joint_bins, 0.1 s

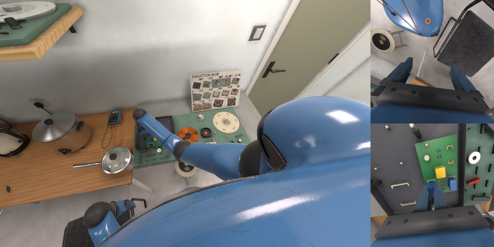R joints -23 33 65 0 -98 -50, 583 -4 868, -1 0 -100, -96 29 1, 15. L joints 13 -34 137 0 -103 -2, 221 248 861, 0 0 -100, -20 98 0, 94. Torso joints 705. Base. Camera 94 -33 1620, 51 -26 -82, -45 -89 0

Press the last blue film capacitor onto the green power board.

128 128 128 128 128 128 0 128 128 128 128 128 128 255 128 128 128 128
